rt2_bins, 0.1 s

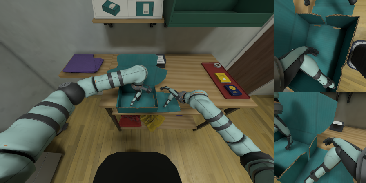R 480 -156 832, 0 64 -76, 100 1 0, 81, tips 13 -26 94, 18 104 95, 4 105 95. L 449 15 827, -56 36 -75, -69 31 66, 81, tips 13 15 101, 18 -95 100, 3 -94 103. Base. Head 0 43. Camera 162 -1 1314, 60 0 -80, 0 -100 0

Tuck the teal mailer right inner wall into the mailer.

0 128 128 128 128 128 128 1 128 128 128 128 128 128 128 128 128 128 128 128 128 128 128 0 128 128 128 128 128 128 128 128 128 128 128 128 128 128
